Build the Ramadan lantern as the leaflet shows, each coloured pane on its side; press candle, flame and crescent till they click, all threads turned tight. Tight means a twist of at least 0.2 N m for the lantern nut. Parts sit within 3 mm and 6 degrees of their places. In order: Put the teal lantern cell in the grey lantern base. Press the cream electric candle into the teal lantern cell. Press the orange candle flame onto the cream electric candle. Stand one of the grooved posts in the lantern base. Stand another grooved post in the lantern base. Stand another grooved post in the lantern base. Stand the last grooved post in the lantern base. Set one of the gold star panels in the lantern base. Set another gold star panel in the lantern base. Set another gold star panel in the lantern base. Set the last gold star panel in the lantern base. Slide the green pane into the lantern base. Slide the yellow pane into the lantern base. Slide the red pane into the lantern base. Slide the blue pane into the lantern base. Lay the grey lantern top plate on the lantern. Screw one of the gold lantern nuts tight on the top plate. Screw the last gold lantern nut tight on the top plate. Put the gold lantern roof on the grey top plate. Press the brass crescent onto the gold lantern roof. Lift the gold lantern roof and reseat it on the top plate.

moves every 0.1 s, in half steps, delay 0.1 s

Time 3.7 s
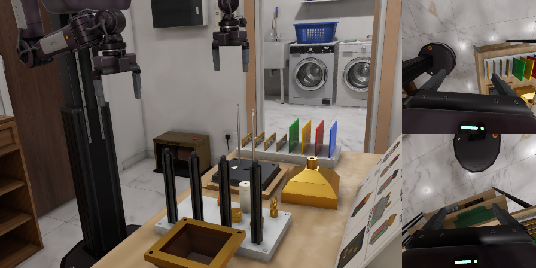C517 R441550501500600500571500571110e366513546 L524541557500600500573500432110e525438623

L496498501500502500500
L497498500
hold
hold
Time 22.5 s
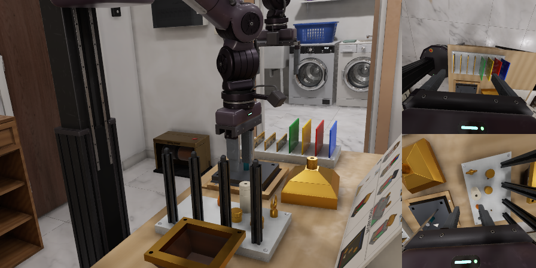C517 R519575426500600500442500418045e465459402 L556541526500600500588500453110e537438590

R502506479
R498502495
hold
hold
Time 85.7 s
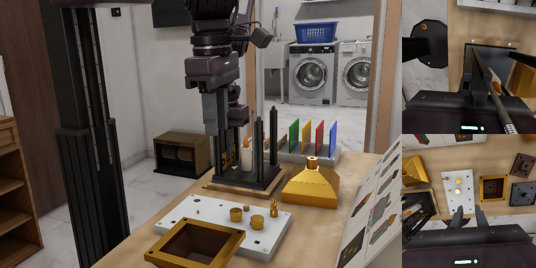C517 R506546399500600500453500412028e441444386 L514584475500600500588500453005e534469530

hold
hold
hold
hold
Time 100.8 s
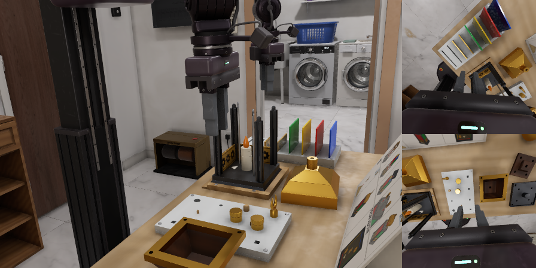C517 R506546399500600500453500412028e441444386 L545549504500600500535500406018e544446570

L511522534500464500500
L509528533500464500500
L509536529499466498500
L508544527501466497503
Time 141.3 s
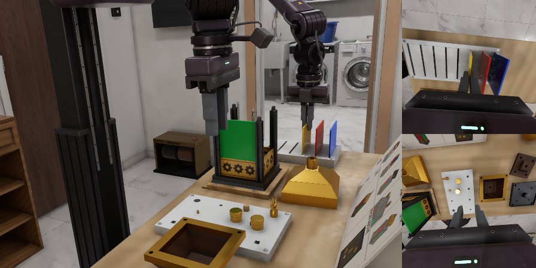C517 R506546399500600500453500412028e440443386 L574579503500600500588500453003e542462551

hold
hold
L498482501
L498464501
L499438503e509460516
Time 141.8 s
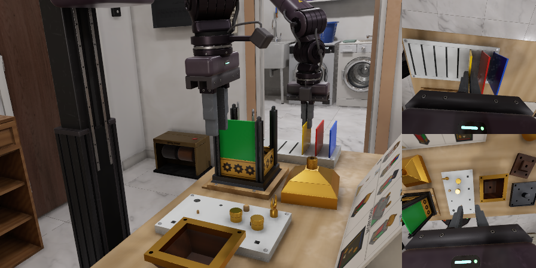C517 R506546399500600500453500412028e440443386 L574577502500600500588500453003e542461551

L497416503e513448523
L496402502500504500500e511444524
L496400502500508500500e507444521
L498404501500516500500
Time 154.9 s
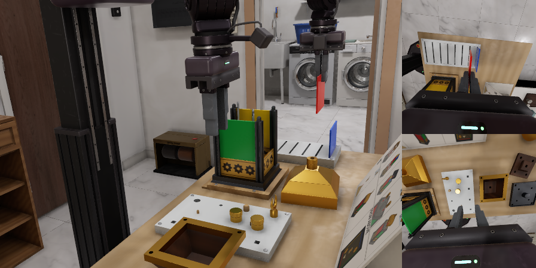C517 R506546399500600500453500412028e440443386 L581538498500600500588500453003e545441558

L442430483e499452507
L420450475e498460495
L407470470e498468490
L399486467e499484483
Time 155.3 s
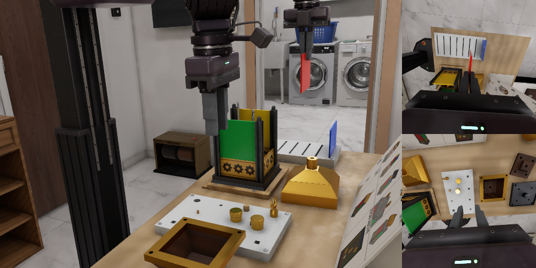C517 R506546399500600500453500412028e440444386 L567527493501600500588500453003e545433560

L397496468e500496476
L398498465e499488463
L399500467e497490455
L397500468e497498455
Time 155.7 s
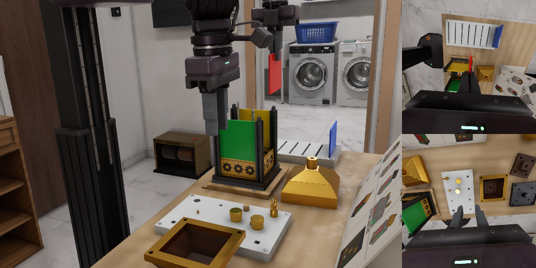C517 R506546399500600500453500412028e441443386 L543526485501600500588500453003e544429553

L397498468e496502453
L400500469
L411508473
L426518477
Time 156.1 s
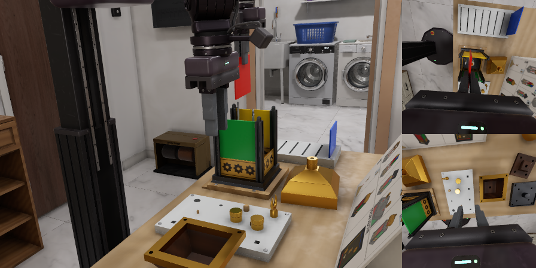C517 R506546399500600500453500412028e440444386 L523527478500600500588500453003e543429545

L449522484
L471520494
L487512501
hold
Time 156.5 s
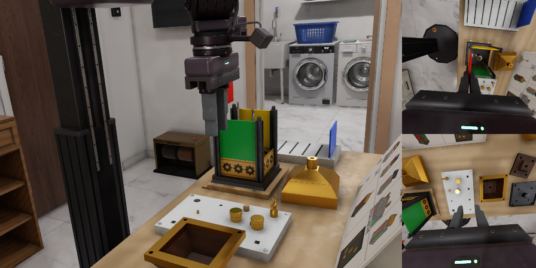C517 R506546399500600500453500412028e441444386 L513531474500600500588500453003e542433536

hold
L499498503
hold
hold
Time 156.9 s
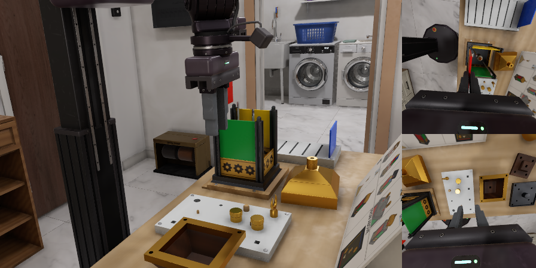C517 R506546399500600500453500412028e441444386 L513531475500600500588500453003e542434536

hold
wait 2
L500500504
L500500504
hold
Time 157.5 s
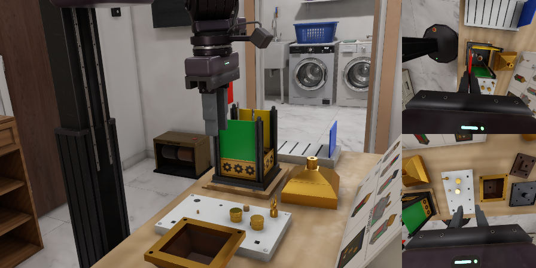C517 R506546399500600500453500412028e441444386 L514532475500600500588500453003e542434536

hold
L499510503
L500522504
L500526504
L499524503
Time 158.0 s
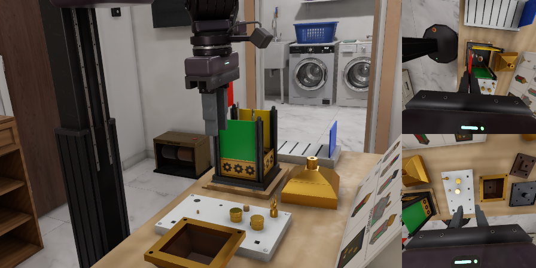C517 R506546399500600500453500412028e441444386 L514534475500600500588500453003e542435536

L499514503
hold
hold
L497498503
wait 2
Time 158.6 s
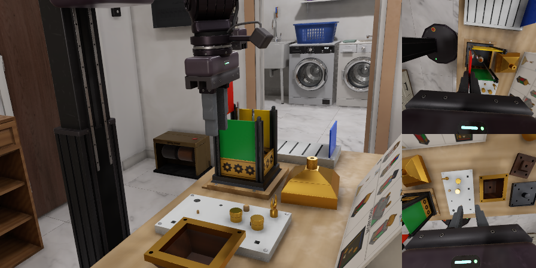C517 R506546399500600500453500412028e441444386 L514538475500600500588500453003e542437535

L498498501
hold
hold
hold
L497512503
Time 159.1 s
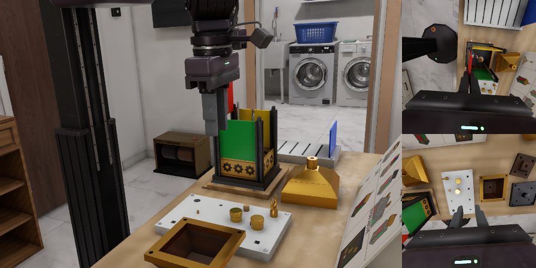C517 R506546399500600500453500412028e441444386 L514538475500600500588500453003e542437535

L498528505
L499546503e496522486
L499560503
L499564503
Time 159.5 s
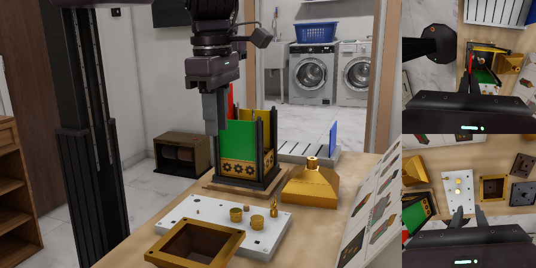C517 R506546399500600500453500412028e441444386 L513546475500600500588500453003e542440534

L499562503
L500550504
L500538504
L499526503
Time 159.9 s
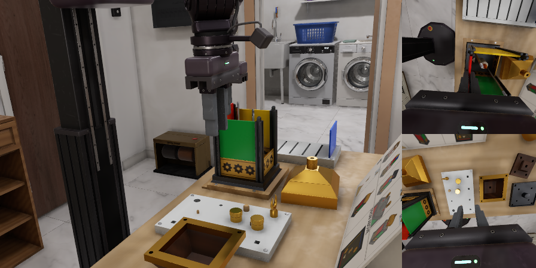C517 R506546399500600500453500412028e440444386 L514558475500600500588500453003e540448531

L497516503500502500515
L499506503
hold
hold
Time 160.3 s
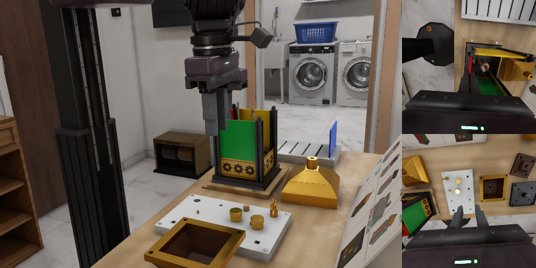C517 R506546399500600500453500412028e440444386 L514561475500600500588500453008e540451531

hold
hold
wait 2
L499480503
L502460504
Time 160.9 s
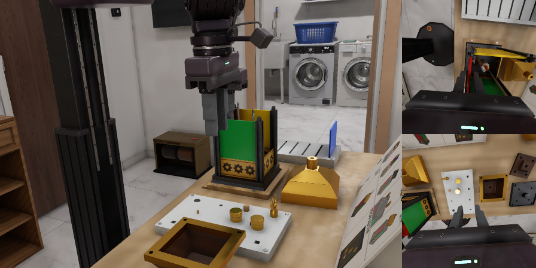C517 R506546399500600500453500412028e440444386 L513562475500600500588500453018e540451531

L511444506e507460510
L522436510
L543444513
L566464519
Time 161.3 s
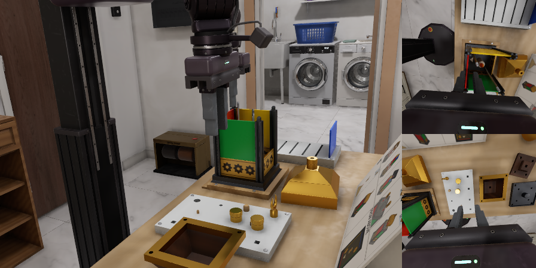C517 R506546399500600500453500412028e441443386 L516550475500600500588500453018e542443534

L584484525
L594500528
L597504529
L596504527
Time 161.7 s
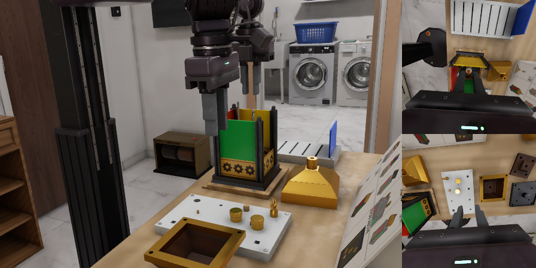C517 R506546399500600500453500412028e441443386 L536546480500600500588500453018e544439545

L596504527e502494514
L597506529499500498503e501494508
L595504525
L596506527
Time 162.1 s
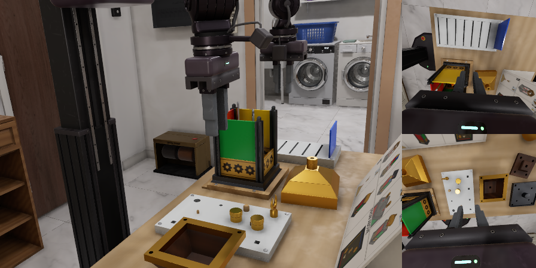C517 R506546399500600500453500412028e440444386 L555548485500600500588500452018e545438548

L594514528
L590520525500500500503
L583534524
L571552521
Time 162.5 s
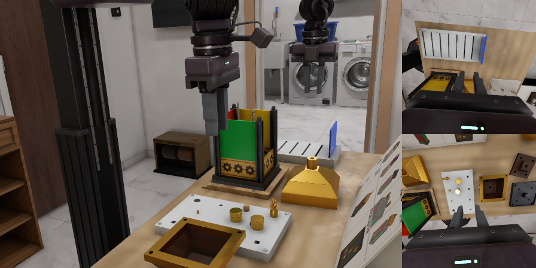C517 R506546399500600500453500412028e440443386 L577551491500600500588500452021e544441546

L553566515e480574447
L534570511e473586446
L514558507e470572454
L502540504
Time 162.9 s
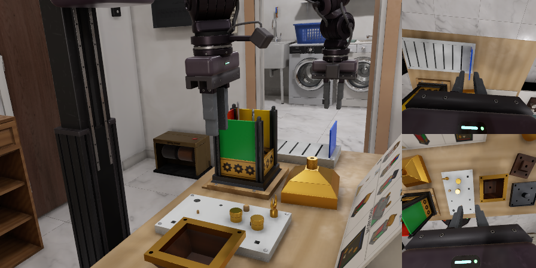C517 R506546399500600500453500412028e440443386 L590564494499600500588501452021e541455537

L499520503
hold
L495500504
hold
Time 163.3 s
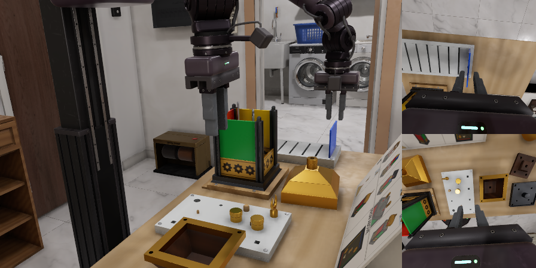C517 R506546399500600500453500412028e440443386 L591570494500600500588500452021e538461532

hold
hold
hold
L494496505
L492494506
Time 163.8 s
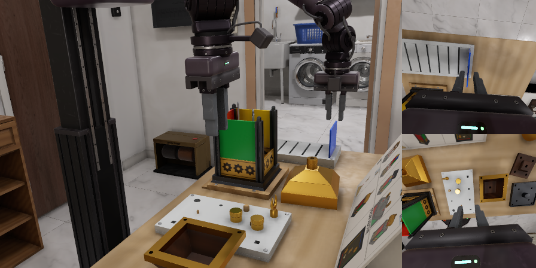C517 R506546399500600500453500412028e440443386 L591570494500600500588500452021e538461533

hold
hold
hold
L494516505
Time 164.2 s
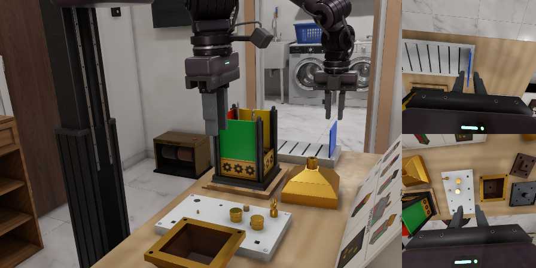C517 R506546399500600500453500412028e440443386 L591570494500600500588500452021e538460533

L494534505
L495540504
L497536503
L495518502
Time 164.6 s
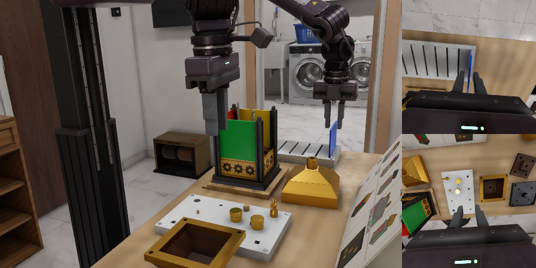C517 R506546399500600500453500412028e440443386 L591578494500600500588501452021e534467528

hold
L494494507499498498500
L493496508500498500479
hold
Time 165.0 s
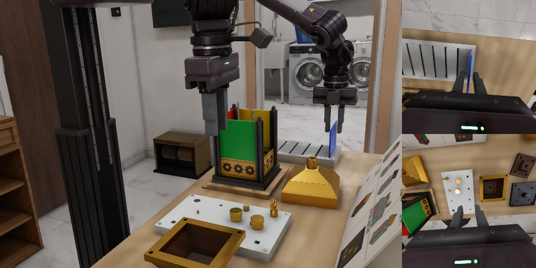C517 R506546399500600500453500412028e440443386 L591580494500600500588500453021e530472525

hold
hold
hold
hold
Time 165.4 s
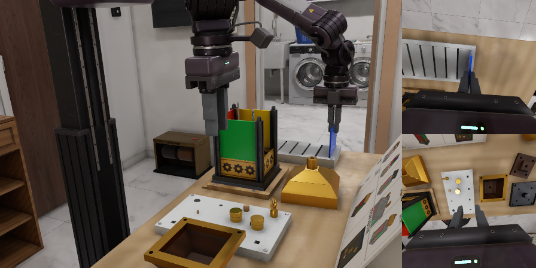C517 R506546399500600500453500412028e440443386 L591580494500600500588500453003e530472524

hold
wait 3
L493494508
hold
hold
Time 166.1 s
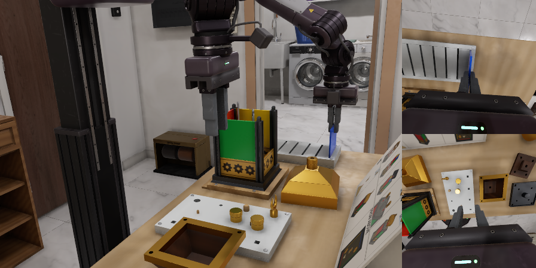C517 R506546399500600500453500412028e440443386 L591579494500600500588500453003e530472525

L493480508
L493460508
L492434506
L492414506
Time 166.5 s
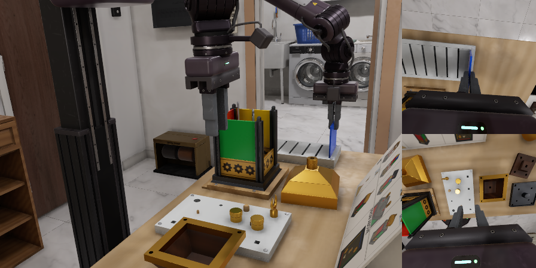C517 R506546399500600500453500412028e440443386 L591574494500600500588500453003e537463533

L492398506e534424550
L491392504
L493392503
L491394500
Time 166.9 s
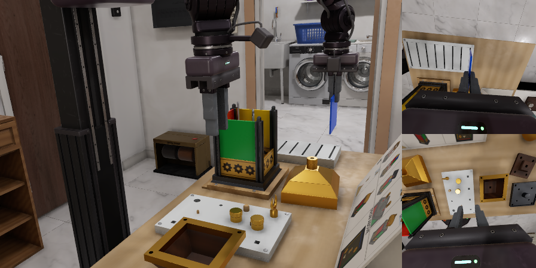C517 R506546399500600500453500412028e440443386 L590555495501600500588500453003e543450543

L479402492
L463412482
L442432469
L426452459500500500500e497462488
